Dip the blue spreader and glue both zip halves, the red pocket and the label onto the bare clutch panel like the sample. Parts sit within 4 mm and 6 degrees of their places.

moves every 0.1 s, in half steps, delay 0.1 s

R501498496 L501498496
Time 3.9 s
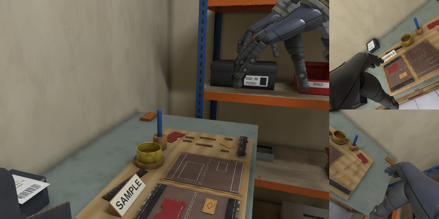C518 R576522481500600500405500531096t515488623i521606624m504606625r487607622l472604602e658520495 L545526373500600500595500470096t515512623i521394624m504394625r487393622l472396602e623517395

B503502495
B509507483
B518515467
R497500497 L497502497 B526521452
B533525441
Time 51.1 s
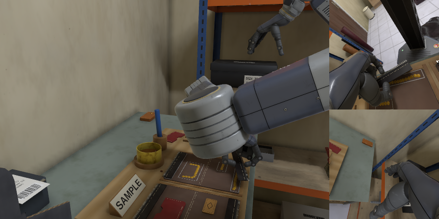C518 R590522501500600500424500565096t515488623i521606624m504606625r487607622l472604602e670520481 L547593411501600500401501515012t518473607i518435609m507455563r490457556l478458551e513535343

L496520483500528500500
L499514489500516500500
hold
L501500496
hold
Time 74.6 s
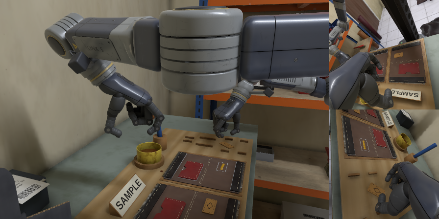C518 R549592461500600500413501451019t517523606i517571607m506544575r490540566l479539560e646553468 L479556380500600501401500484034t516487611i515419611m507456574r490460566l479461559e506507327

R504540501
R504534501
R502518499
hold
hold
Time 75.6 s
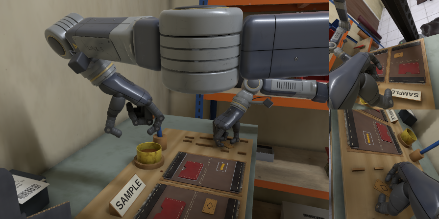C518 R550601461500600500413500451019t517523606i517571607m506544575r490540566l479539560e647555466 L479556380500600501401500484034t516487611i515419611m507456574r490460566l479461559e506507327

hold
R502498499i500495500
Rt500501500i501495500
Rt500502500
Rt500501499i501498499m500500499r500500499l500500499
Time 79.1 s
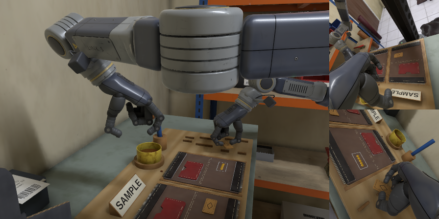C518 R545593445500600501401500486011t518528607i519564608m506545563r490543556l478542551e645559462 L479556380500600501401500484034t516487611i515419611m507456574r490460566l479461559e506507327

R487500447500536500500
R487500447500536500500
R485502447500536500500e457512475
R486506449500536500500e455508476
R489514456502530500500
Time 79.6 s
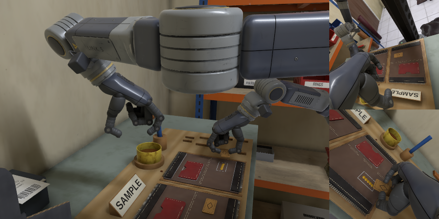C518 R540594430500600500402500519011t518528607i519564608m506545563r490543556l478542551e636565454 L479557379500600501401500484034t516487611i515419611m507456574r490460566l479461559e506507327

R492520465502524500500
R497516481500514502500
Rt502509496i500490495
hold
hold
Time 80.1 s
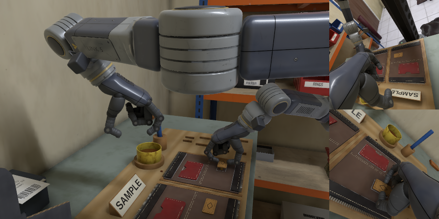C518 R538597423499600501407499537011t518528607i518564608m506545563r490543556l478542551e631567448 L478557379500600501401500484034t516487611i515419611m507456574r490460566l479461559e506507327

R501504502
R501510504499500498500
R501512502
R502508500
R502506499
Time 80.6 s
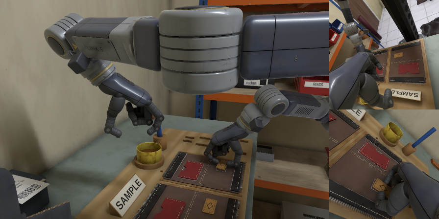C518 R538599423501600500407501537011t520528607i518564608m506545563r490543556l478542551e631567448 L479557379500600501401500484034t516487611i515419611m507456574r490460566l479461559e506507327

R504504501
hold
R502502500
hold
hold
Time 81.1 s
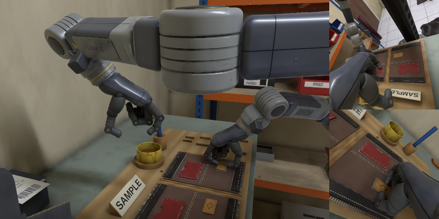C518 R538600423501600500407501537011t520528607i518564608m506545563r490543556l478542551e631567448 L479556379500600501401500484034t516487611i515419611m507456574r490460566l479461559e506507327

R502500500500496500500t499510496
R502498500500490500500
R502498499500488500500
R502498499500488502500
R502500500
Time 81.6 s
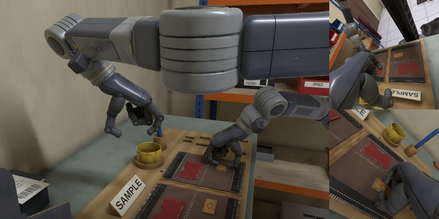C518 R538600423501600500405501532011t520528607i518564608m506545563r490543556l478542551e632567449 L479557379500600501401500484034t516487611i515419611m507456574r490460566l479461559e506507327

hold
hold
Rt499505498i501495498
Rt501500500i500499500
Rt500498500i500502500
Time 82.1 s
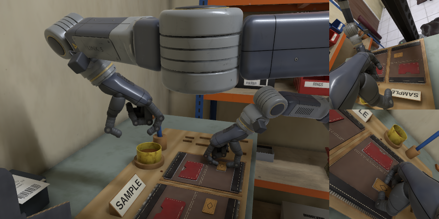C518 R537600423500600500404500529011t519528607i518564608m506545563r490543556l478542551e632567449 L479556379500600501401500484034t516487611i515419611m507456574r490460566l479461559e506507327

Rt500497500i500503500
Rt499495500i499505500
Ri499505500m500499505r500499502l500500502
Rt498498500m500498507r500498506l500499503
Rm500498508r500498504l501497504
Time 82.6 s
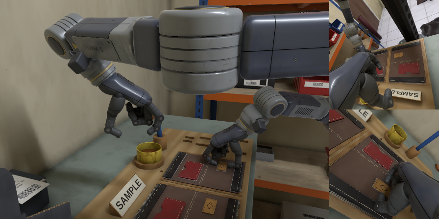C518 R537600423500600500404500529018t519523607i517569608m506544563r490543556l478542551e632567449 L479557379500600501401500484034t516487611i515419611m507456574r490460566l479461559e506507327

Rt499500499m500500506r500497504l501498505
R502498499t499500499m500501505r500498504l500500503
R505480505l500500503
R508450517
R514428535r500500502l501499502e492476533
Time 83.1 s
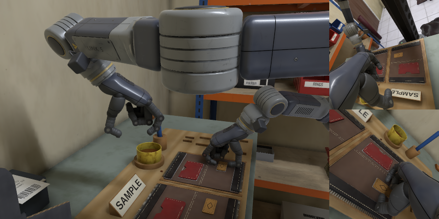C518 R538599424500600500404500529019t517523606i517570608m506543574r490539563l478540557e632567449 L479557379500600501401500484034t516487611i515419611m507456574r490460566l479461559e506507327

R521422555r500501501e502470542
R525424572r500501501
R529430580r500501501
R531434582
R528434584
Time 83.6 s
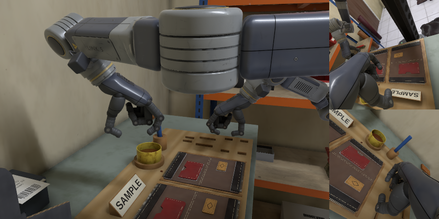C518 R542581437500600500404500529019t517523606i517571608m506544574r490540565l479539559e635561459 L479556379500600501401500484034t516487611i515419611m507456574r490460566l479461559e506507327

R528434584
R530436584e519462540
R528450577
R524472566
R516488543
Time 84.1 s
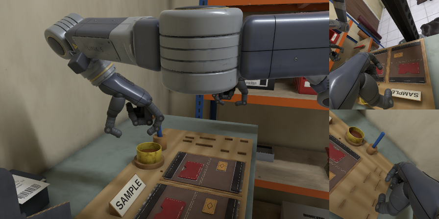C518 R550563462500600500404500529019t517523606i517571608m506544574r490540566l479539559e641553468 L479557380500600501401500484034t516487611i515419611m507456574r490460566l479461559e506507327

R508496518
hold
hold
hold
hold
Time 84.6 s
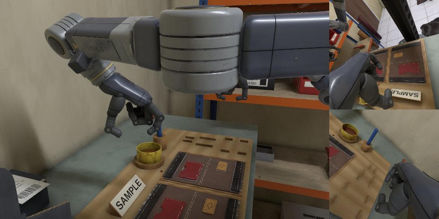C518 R552561468500600500404500528019t517523606i517571608m506544574r490540566l479539559e643552469 L479556380500600501401500484034t516487611i515419611m507456574r490460566l479461559e506507327

hold
hold
hold
hold
hold
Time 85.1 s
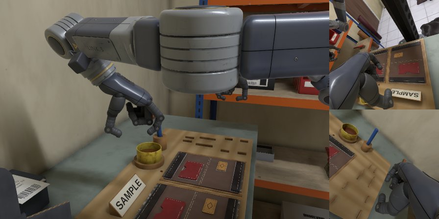C518 R552561468500600500404500529019t517523606i517571608m506544574r490540566l479539559e643552469 L479556380500600501401500484034t516487611i515419611m507456574r490460566l479461559e506507327

hold
hold
hold
hold
hold
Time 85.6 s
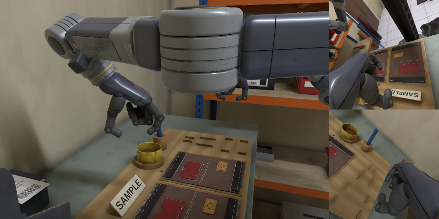C518 R552561467500600500404500529019t517523606i517571608m506544574r490540566l479539559e643552469 L479556380500600501401500484034t516487611i515419611m507456574r490460566l479461559e506507327

hold
hold
hold
hold
hold
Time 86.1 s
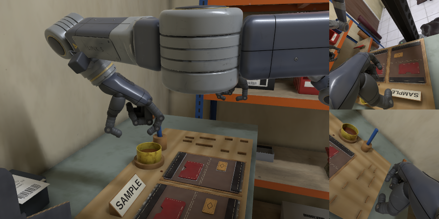C518 R552561467500600500404500529019t517523606i517571608m506544574r490540566l479539559e643552469 L479556380500600501401500484034t516487611i515419611m507456574r490460566l479461559e506507327

hold
hold
hold
hold
hold
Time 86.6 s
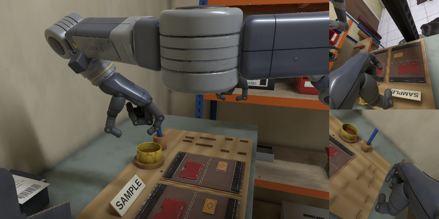C518 R552561467500600500404500529019t517523606i517571608m506544574r490540566l479539559e643552469 L479556380500600501401500484034t516487611i515419611m507456574r490460566l479461559e506507327

hold
hold
hold
hold
hold
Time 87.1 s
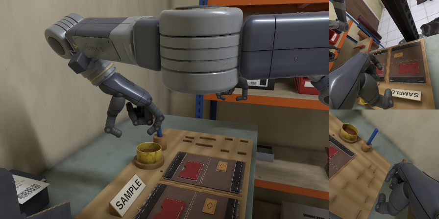C518 R552561467500600500404500529019t517523606i517571608m506544574r490540566l479539559e643552469 L479556380500600501401500484034t516487611i515419611m507456574r490460566l479461559e506507327

hold
hold
hold
hold
hold
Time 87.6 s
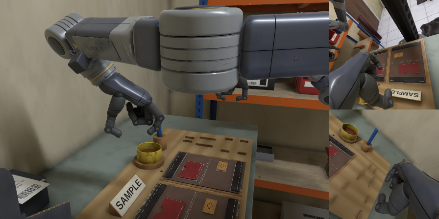C518 R552561467500600500404500529019t517523606i517571608m506544574r490540566l479539559e643552469 L479556380500600501401500484034t516487611i515419611m507456574r490460566l479461559e506507327

hold
hold
hold
hold
hold
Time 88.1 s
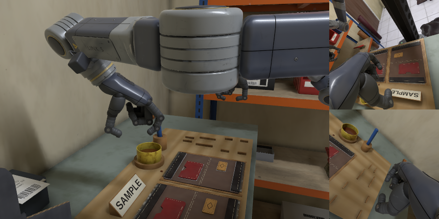C518 R552561467500600500404500529019t517523606i517571608m506544574r490540566l479539559e643552469 L479556380500600501401500484034t516487611i515419611m507456574r490460566l479461559e506507327

hold
hold
hold
hold
hold
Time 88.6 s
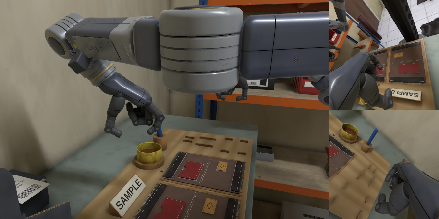C518 R552561467500600500404500529019t517523606i517571608m506544574r490540566l479539559e643552469 L479556380500600501401500484034t516487611i515419611m507456574r490460566l479461559e506507327

hold
hold
hold
hold
hold
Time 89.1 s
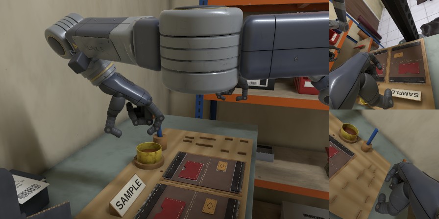C518 R552561467500600500404500529019t517523606i517571608m506544574r490540566l479539559e643552469 L479556380500600501401500484034t516487611i515419611m507456574r490460566l479461559e506507327

done
